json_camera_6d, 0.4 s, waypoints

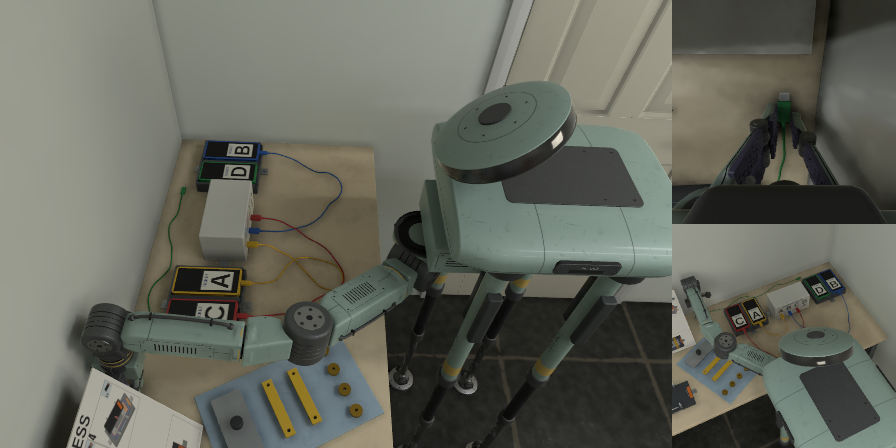R -436 345 1145, -10 65 75, -99 -7 -8, 15. Base. Camera 1983, 5 -65 -76
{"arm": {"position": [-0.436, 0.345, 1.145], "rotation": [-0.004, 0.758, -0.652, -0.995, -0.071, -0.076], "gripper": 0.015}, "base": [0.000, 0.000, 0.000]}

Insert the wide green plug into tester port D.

{"arm": {"position": [-0.426, 0.296, 1.108], "rotation": [-0.008, 0.758, -0.653, -0.994, -0.075, -0.075], "gripper": 0.000}, "base": [0.000, 0.000, 0.000]}
